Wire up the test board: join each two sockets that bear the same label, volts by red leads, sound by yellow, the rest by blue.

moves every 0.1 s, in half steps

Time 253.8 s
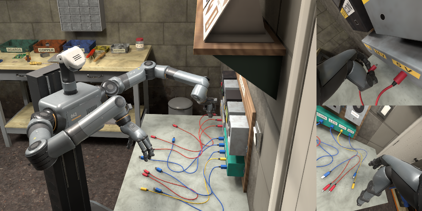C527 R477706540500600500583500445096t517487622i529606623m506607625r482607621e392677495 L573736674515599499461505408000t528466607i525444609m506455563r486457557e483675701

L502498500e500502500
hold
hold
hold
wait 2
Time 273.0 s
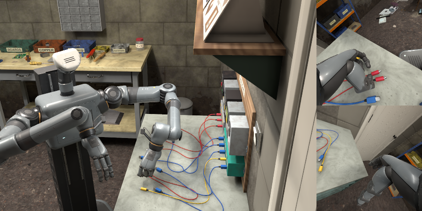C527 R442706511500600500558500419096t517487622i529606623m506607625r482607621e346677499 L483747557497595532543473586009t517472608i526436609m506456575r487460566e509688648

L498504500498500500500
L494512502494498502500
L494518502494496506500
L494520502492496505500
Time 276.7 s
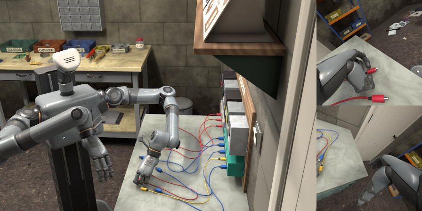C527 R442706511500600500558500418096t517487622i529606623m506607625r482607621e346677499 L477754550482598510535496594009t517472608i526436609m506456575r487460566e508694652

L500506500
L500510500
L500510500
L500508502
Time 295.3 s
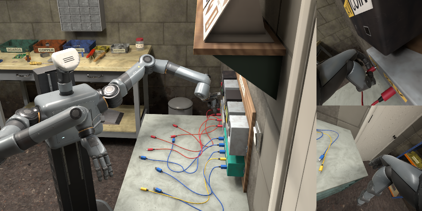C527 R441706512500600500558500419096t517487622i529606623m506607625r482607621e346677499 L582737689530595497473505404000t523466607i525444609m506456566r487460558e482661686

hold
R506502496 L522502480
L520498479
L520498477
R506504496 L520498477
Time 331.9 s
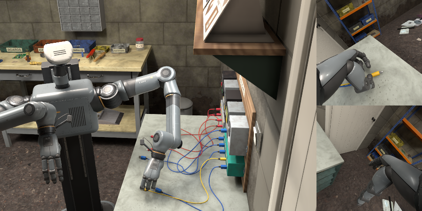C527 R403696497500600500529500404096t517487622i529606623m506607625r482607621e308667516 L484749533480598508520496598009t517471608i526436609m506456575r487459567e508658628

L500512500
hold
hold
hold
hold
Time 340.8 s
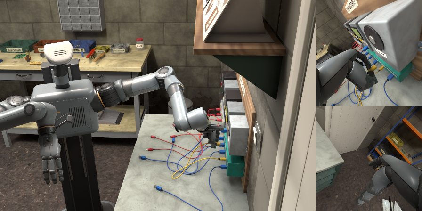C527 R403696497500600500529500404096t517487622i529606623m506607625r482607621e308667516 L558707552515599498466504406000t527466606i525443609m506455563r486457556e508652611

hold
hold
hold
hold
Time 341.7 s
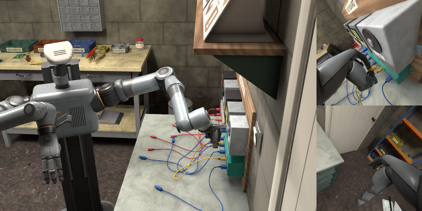C527 R403696497500600500529500404096t517487622i529606623m506607625r482607621e308667516 L561706551517599498467504406001t527466606i525443609m506455563r486457556e508652610

L512498501
L510498501
L508498501
L506500498
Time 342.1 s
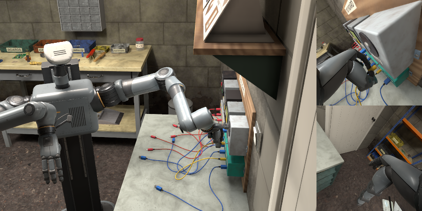C527 R403696497500600500529500404096t517487622i529606623m506607625r482607621e308667516 L563706552517598498468504405001t527466606i525443609m506455563r486457556e508652610

L506500498
hold
L502500500
hold
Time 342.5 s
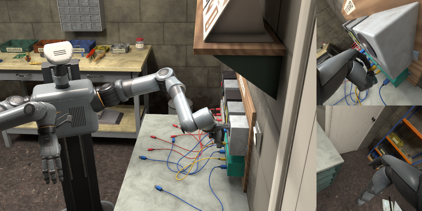C527 R403696497500600500529500404096t517487622i529606623m506607625r482607621e308667516 L564706551517598498468504405001t527466606i525443609m506455563r486457556e508653609

hold
L504498500500500496500
L506498498499500492500
L508498499499498490500
L510498499499498490500
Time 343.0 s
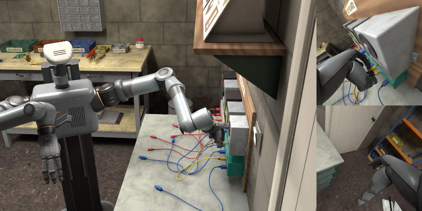C527 R403696497500600500529500404096t517487622i529606623m506607625r482607621e308667516 L565706551522598498469505405001t527466606i525443609m506455563r486457556e508653609

L512500499499498492500
L514502499499500492500
L516502497498500494500
L514500497
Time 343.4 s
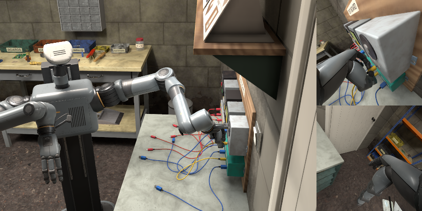C527 R403696497500600500529500404096t517487622i529606623m506607625r482607621e308667516 L566706551527596497470506405001t526466606i525443610m506455563r486457556e508653609

L516498497
L520500497
hold
hold
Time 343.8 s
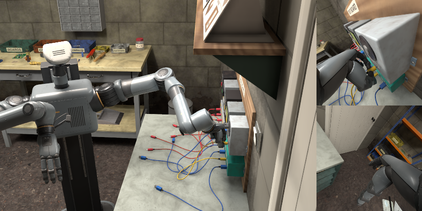C527 R402696497500600500529500404096t517487622i529606623m506607625r482607621e308667516 L567706551527596497470506405001t525466606i525443610m506455563r486457556e508653609

hold
L518504497
L518508497
L520510497
L520510497
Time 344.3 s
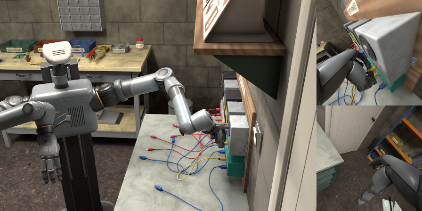C527 R402696497500600500529500404096t517487622i529606623m506607625r482607621e308667516 L567706552528596497470506405000t525466606i525443609m506455563r486457556e508653609

hold
L518508495
hold
hold
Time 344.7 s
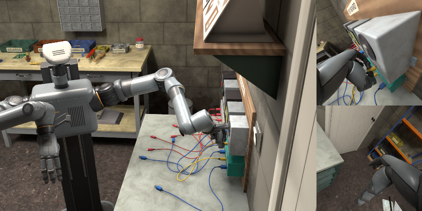C527 R402696497500600500529500404096t517487622i529606623m506607625r482607621e308667516 L567707552528596497470506405000t524466606i525443609m506455563r486457556e508654609

L520506495
L521506493
L523506494
hold
L518504495
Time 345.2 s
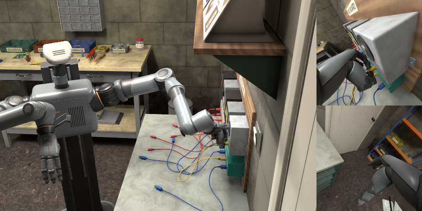C527 R402696497500600500529500404096t517487622i529606623m506607625r482607621e308667516 L568707551528596497470506405001t525466606i525443609m506455563r486457556e508654608

hold
hold
hold
L512504497t501491497i499510495
L508502497500500500500t500499500i500501500
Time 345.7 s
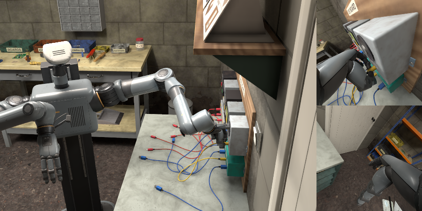C527 R402696497500600500529500404096t517487622i529606623m506607625r482607621e308667516 L568707551528596497470506405001t525466606i525443609m506455563r486457556e508654608

L506502498t500501500i500499500
L502502500t500501500i500499500
L500500500t500502500i500498500
Lt500502500i500498500
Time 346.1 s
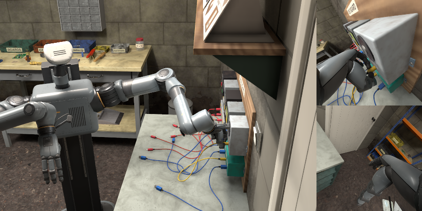C527 R403696497500600500529500404096t517487622i529606623m506607625r482607621e308667516 L568706551528596497470506405005t524469606i525441610m506455563r486457556e508653609

Lt498507501i501491499m500501504r500501504
Lt495508501i501491499m500502507r500501505
Lt495504501i501495500m500501508r500501505
Lt496500500i500499500m500500506r500501505
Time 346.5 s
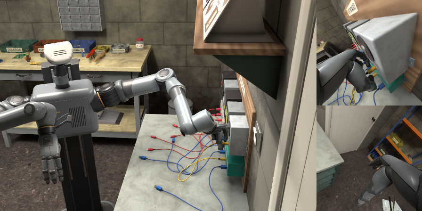C527 R403696497500600500529500404096t517487622i529606623m506607625r482607621e308667516 L568707551528596497470506405014t520476607i526432609m506457571r487458562e508653609

Lt497498500i500501500m500499505r500501505
Lr500501504
Lm500500502
L498500502
hold
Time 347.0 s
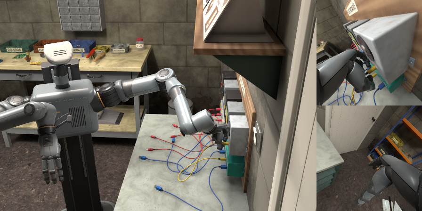C527 R403696497500600500529500404096t517487622i529606623m506607625r482607621e308667516 L568707551528596497470506405013t517474607i526433609m506456575r487460566e508653609

hold
hold
L480476505i500501500
L455456509500504500500t500497499i500504498m500500499
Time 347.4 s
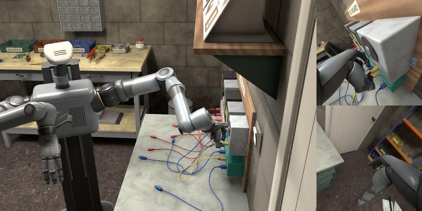C527 R404696497500600500529500404096t517487622i529606623m506607625r482607621e308667516 L565703552528596497470506405012t517474607i526434609m506456575r487460566e508653610

L429452505501522510500t500499500i500502500m500500501
L412462494505542520500t500498499i500502499m500500499
L409482477508560527500t501494498i500505498m500500497r500500498
L414502464512570529500t500501500i500501500m500499500r500500501
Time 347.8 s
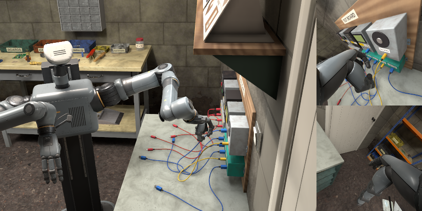C527 R403696497500600500529500404096t517487622i529606623m506607625r482607621e308667516 L546698549512599494438503422005t518469606i525439607m506456573r487460565e507651620

L417512458516572527500t500498500i500503500m500500499r500500499
L415512458516574523500t499502502i500497502m500500502r500500501
L409508461516574521500
L406504465515572517500r500500501
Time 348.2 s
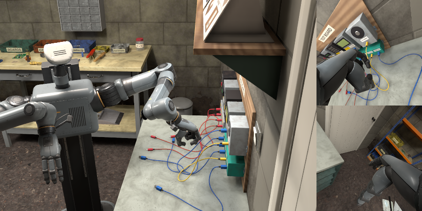C527 R403696497500600500529500404096t517487622i529606623m506607625r482607621e308667516 L526700541496600506406498467008t517471608i525436609m506456575r487460566e507651621

L420502472511562511500e496490498
L439500480510546507500
L467500488506524504500
L490502495502508502500
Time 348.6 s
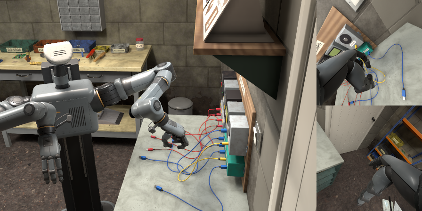C527 R403696497500600500529500404096t517487622i529606623m506607625r482607621e308667516 L515700537494599513400495494008t517471608i526436609m506456575r487460567e506649620

hold
hold
B500500501
B500500509
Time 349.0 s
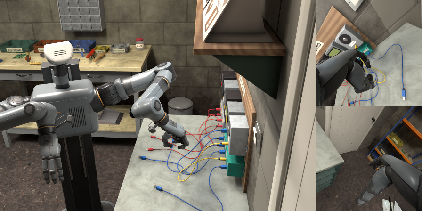C527 R403696497500600500529500404096t517487622i529606623m506607625r482607621e308667516 L515700537494599513400495495008t517471608i526436609m506456575r487460567e506649620

B500500523
L502500502 B500500541
R506500502 B500500555
L504500506 B500500564
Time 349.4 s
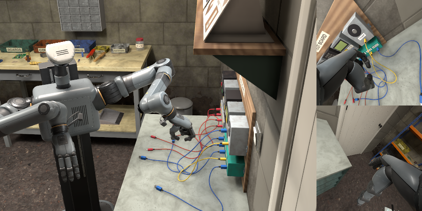C527 R419696501500600500541500409096t517487622i529606623m506607625r482607621e320667509 L525700556493599512402495482008t517471608i526436609m506456575r487460567e506649634

B500500568
R500498502 L500500502 B500500569
B500500565
B500500557
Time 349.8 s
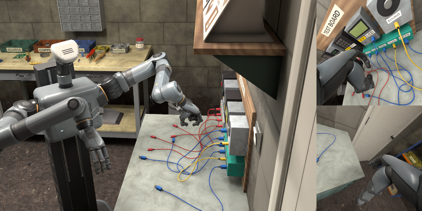C527 R443696512500600500558500419096t517487622i529606623m506607625r482607621e344667499 L535700587490599510407495463008t517471608i526436609m506456575r487460567e500649660

B500500545
R498500498 L498498498 B500500530
L496498496 B500500514
R494500496 L496498494
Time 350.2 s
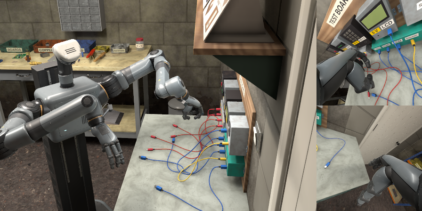C527 R451696517500600500565500424096t517487622i529606623m506607625r482607621e357667496 L537700599489599509411495455008t517471608i526436609m506456575r487460567e496649672

L498498496500500500500
hold
L500500500
hold
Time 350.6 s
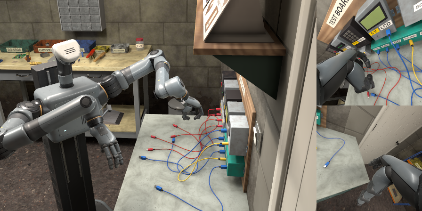C527 R451696517500600500564500423096t517487622i529606623m506607625r482607621e356667496 L537700598489599509411495456008t517471608i526436609m506456575r487460567e496649671

hold
hold
L493498481502516502500
L489498463504536504500
L486500445506554506500
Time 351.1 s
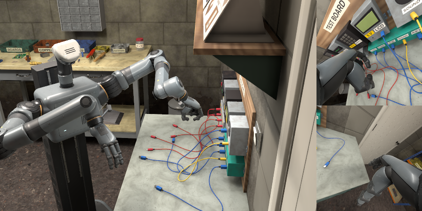C527 R451696517500600500564500423096t517487622i529606623m506607625r482607621e356667496 L536700594489599512406494467008t517471608i526436609m506456575r487460567e497649669

L485500433506566506500
L485506427502572506500
L487516427500574506500
L487520429498574506500
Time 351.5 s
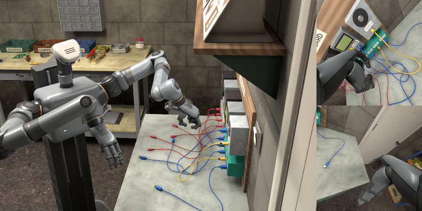C527 R451696516500600500564500423096t517487622i529606623m506607625r482607621e356667496 L533701579494598520402490519008t517471608i526436609m506456575r487460567e499649665

L485520431496572506500
L481518430491572507500e503498492
L477518432489572509500e503496490
L471518434489572513500
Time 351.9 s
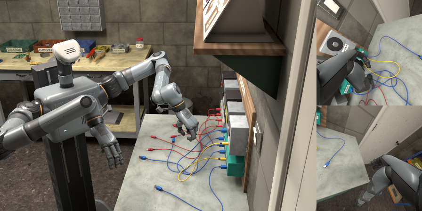C527 R451696517500600500564500423096t517487622i529606623m506607625r482607621e356667496 L529705564499598519427487567008t517471608i526436609m506456575r487460567e500648662

L467522435489572517500
L462532437489570519500
L458544439490570523500
L454556439492568527500
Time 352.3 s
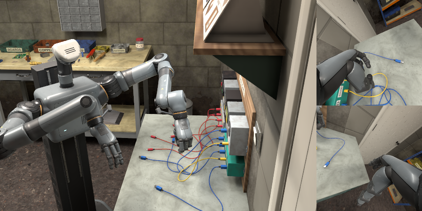C527 R451696517500600500564500423096t517487622i529606623m506607625r482607621e356667496 L520712550494599514474485595008t517471608i526436609m506456575r487460567e503650655

L448564440496566532500
L444574442500564534500
L442582444502562534500e516554391
L443594450506556532500
